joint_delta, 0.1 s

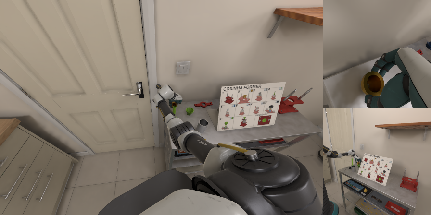R joints 38 8 47 -30 -75 76, 575 -410 39, 0 0 -100, 25 -97 0, 42, tips 15 16 124, 24 73 125, 6 73 125, -10 42 56, -22 41 52. Torso joints 447. Base. Head -27 48. Camera 63 -40 698, 59 -30 -75, -45 -89 0

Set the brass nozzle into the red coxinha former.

R489507581519451447485t501521496i499490498m500490497r499501499l500500500 B500500500
